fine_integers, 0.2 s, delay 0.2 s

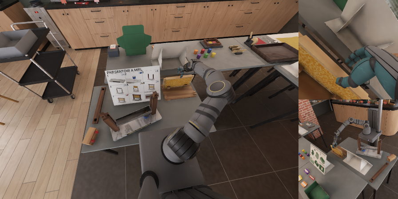R 618 -217 160, 0 0 -100, 100 0 0, 42, tips 13 12 104, 17 67 105, 4 67 106. Base. Camera 9 147 772, 54 -8 -84, -15 -99 0
61809,-21744,15965,22191,22234,60,4237,1262,1182,10439,1738,6698,10512,366,6661,10555,0,0,0

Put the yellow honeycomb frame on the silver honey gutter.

61768,-21687,12473,22194,22235,59,2547,1317,2068,10343,1737,6150,10464,367,6257,10505,16,-2,0
